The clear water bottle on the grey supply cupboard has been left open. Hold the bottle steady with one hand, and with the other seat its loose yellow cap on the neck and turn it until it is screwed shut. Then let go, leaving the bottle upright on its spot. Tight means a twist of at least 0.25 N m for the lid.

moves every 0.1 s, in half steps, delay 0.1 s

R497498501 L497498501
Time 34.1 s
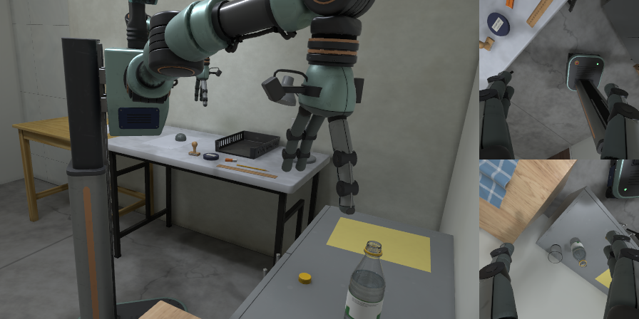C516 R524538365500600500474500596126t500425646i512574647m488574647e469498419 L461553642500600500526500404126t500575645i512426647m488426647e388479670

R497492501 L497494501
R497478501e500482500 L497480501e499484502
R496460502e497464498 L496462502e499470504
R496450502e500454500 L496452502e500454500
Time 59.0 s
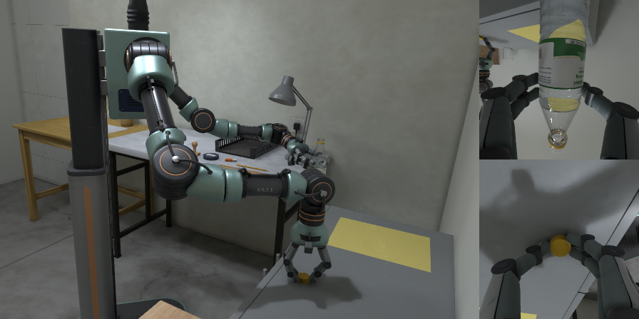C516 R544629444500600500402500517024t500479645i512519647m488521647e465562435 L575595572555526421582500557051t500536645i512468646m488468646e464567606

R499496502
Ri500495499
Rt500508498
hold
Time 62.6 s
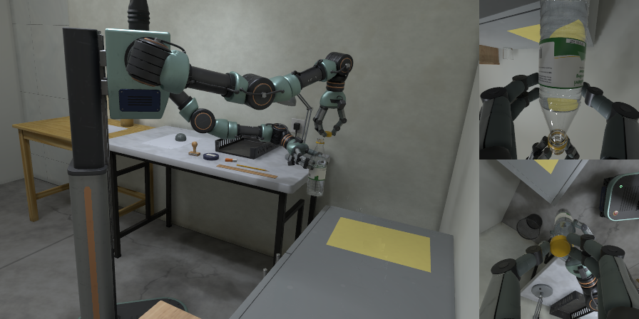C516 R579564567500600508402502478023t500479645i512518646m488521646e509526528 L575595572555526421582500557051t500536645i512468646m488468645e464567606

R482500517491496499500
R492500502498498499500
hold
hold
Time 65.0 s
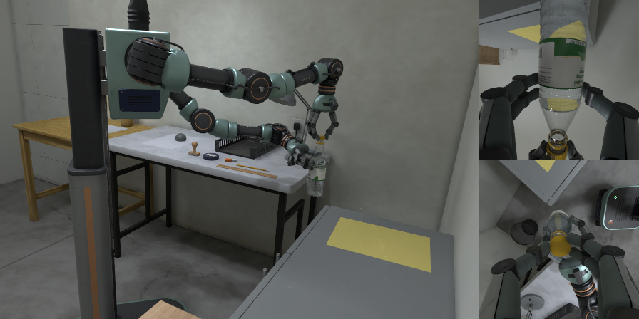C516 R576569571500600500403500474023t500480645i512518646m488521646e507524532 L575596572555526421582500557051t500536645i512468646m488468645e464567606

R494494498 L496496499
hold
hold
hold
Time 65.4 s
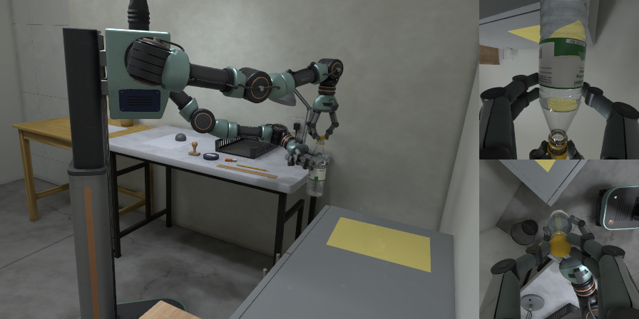C516 R576569571500600499403500474023t500480645i512518646m488521647e507523532 L575596572555526421582500557051t500536645i512468646m488468645e464567606

hold
hold
hold
R493496496
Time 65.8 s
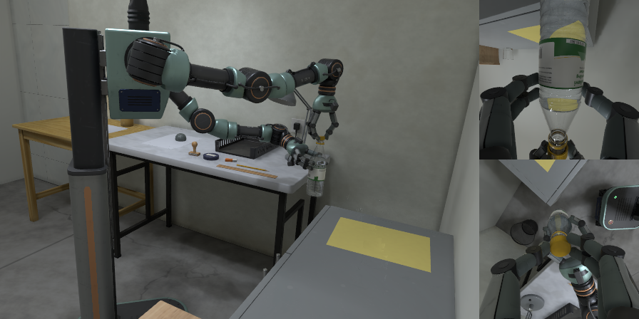C516 R576569571500600500403500474023t500480645i512518646m488521647e507523532 L575596572555526421582500557051t500536645i512468646m488468645e464567606

R494496494
hold
hold
R495500497
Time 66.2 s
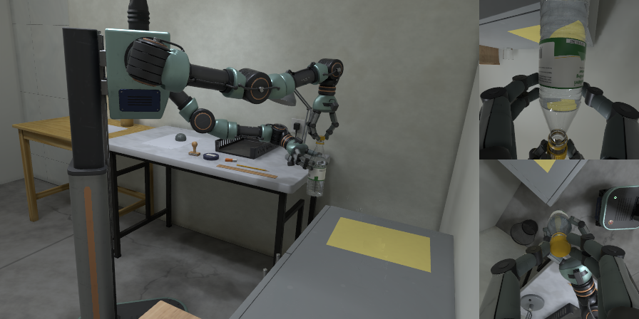C516 R576569571500600500403500474023t500480645i512518646m488521646e507524532 L575596572555526421582500557051t500536645i512468646m488468645e464567606

R495502497 Li500515496m500513498
R495506497
R495506497
R494506498
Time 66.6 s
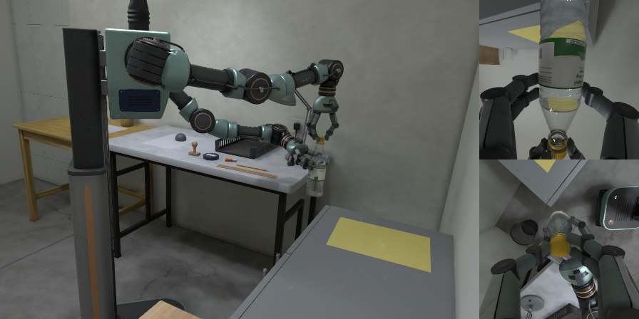C516 R576570571500600500403500474023t500480645i512518646m488521646e507524532 L575596572555526421582500557051t500536645i512468646m488468646e464567606

R494504498
hold
R495496497 L496496499
hold
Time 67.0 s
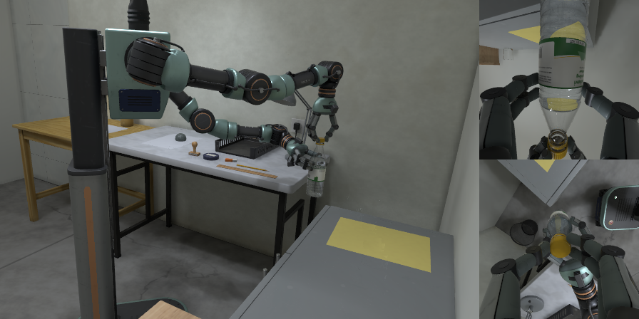C516 R576571571500600500403500474023t500480645i512518646m488521646e507525532 L575596572555526421582500557051t500536645i512468646m488468646e464567606

hold
hold
hold
hold
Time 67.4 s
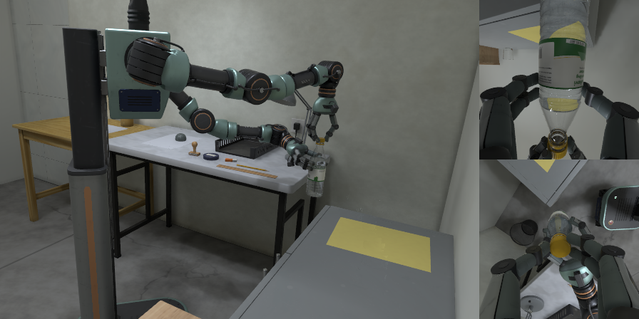C516 R576571571500600500403499474023t500479645i512518646m488521646e507525532 L575596572555526421582500557051t500536645i512468646m488468646e464567606

R494498498501506498500t500511497i500493498m500490497
R494498498501530498500t500518493i500488496m500485495
R492498497500554500500t500521491i500485495m500482494
R492498497500570500500t500521491
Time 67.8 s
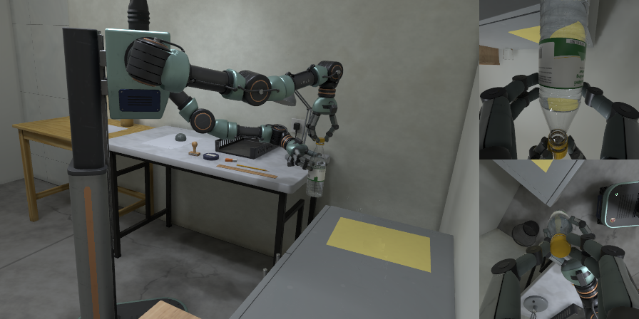C516 R576571571500600500402500483022t500480645i512518646m488521646e507526532 L575596572555526421582500557051t500536645i512468646m488468646e464567606

R492498497501578498500m500481493
R492498497499580497500
R494498498498580499500
R494500498500580500500
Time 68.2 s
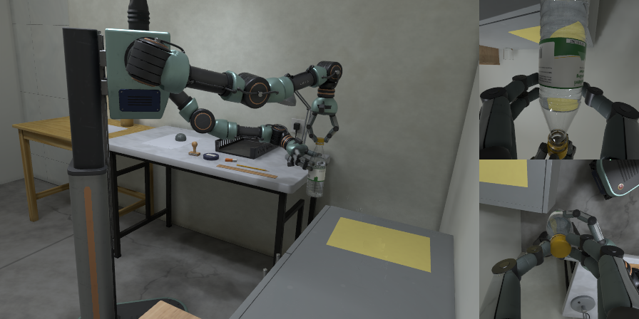C516 R575571571501600500407501537021t500481645i512517646m488520646e506527532 L575596572555526421582500557051t500536645i512468646m488468646e464567606

R494498498500580500500
R495498497500580500500
R494498498498578499500
R494498498498582499500
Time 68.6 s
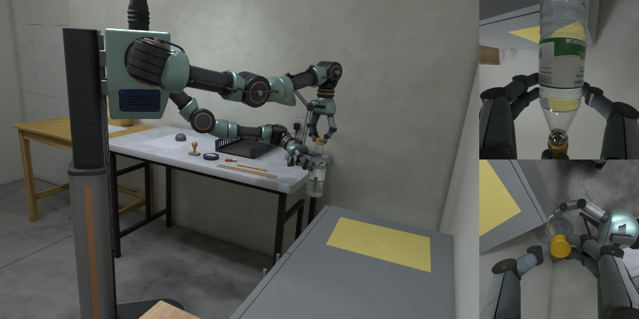C516 R575572571500600499443501582021t500481645i512517646m488520646e506527532 L575596572555526421582501557051t500536645i512468646m488468646e464567606

R493498500499580497500
R494498498501580498500
R494498498500580500500
R494498498500580500500
